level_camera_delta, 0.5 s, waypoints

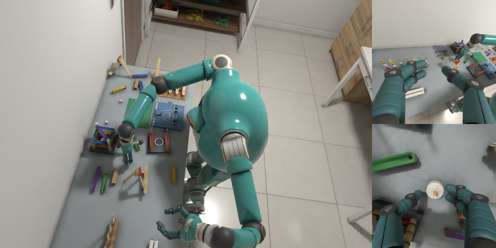R -117 1392 748, -1 100 0, 29 0 -96, 44, tips 0 -32 145, 12 30 146, -12 30 146. L 72 1050 324, -73 54 41, 39 -15 91, 30, tips 0 24 146, 12 -23 147, -12 -23 147. Base. Camera 1421, 11 81 57, 99 -14 0

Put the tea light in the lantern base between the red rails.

R500509500500500500501t500499500i500501500m500501500 L500500500500500500499t500500500i500501500m500501500 B500500500
